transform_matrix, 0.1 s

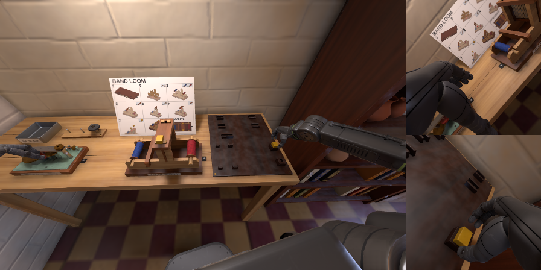R 455 -465 56, -1 -1 -100, 98 -22 0, 40, tips 12 13 104, 20 66 105, 5 65 105, -8 34 55, -18 33 50. L 402 380 237, 0 0 -100, -91 42 0, 81, tips 13 10 103, 18 -89 104, 3 -90 105, -11 -90 102, -24 -88 86. Base. Head -14 46. Camera 130 -20 541, 67 -17 -72, -25 -97 0
right matrix: 0.216 0.976 -0.007 0.455 0.976 -0.216 -0.011 -0.465 -0.012 -0.004 -1.000 0.056; gripper: 0.040; thumb: 0.012 0.013 0.104; index: 0.020 0.066 0.105; middle: 0.005 0.065 0.105; ring: -0.008 0.034 0.055; little: -0.018 0.033 0.050
left matrix: -0.420 -0.908 -0.004 0.402 -0.908 0.420 0.001 0.380 0.001 0.004 -1.000 0.237; gripper: 0.081; thumb: 0.013 0.010 0.103; index: 0.018 -0.089 0.104; middle: 0.003 -0.090 0.105; ring: -0.011 -0.090 0.102; little: -0.024 -0.088 0.086
base: 0.000 0.000 0.000
head: -0.249 0.800

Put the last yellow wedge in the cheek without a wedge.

right matrix: 0.215 0.977 -0.005 0.455 0.977 -0.215 -0.011 -0.466 -0.012 -0.003 -1.000 0.039; thumb: 0.013 0.013 0.104
left matrix: -0.420 -0.908 -0.003 0.401 -0.908 0.420 0.000 0.379 0.002 0.003 -1.000 0.237
